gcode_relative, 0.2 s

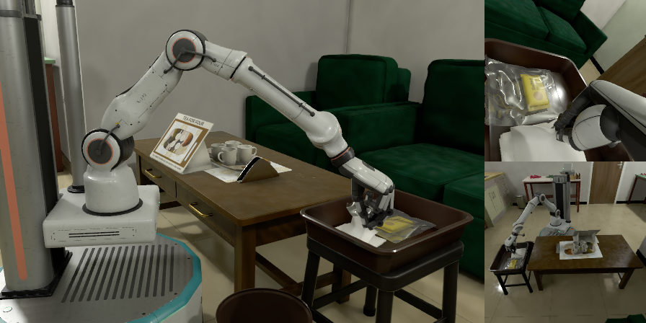R 777 -171 7, 2 -1 -100, 94 -34 2, 0, tips 20 59 177, 35 73 179, 9 72 178, -15 61 80, -31 59 72. Base. Camera 272 -1232 490, 13 95 -27, 99 -13 1

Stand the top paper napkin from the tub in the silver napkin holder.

G91 G1 X-0.3 Y-0.2 Z-15.0
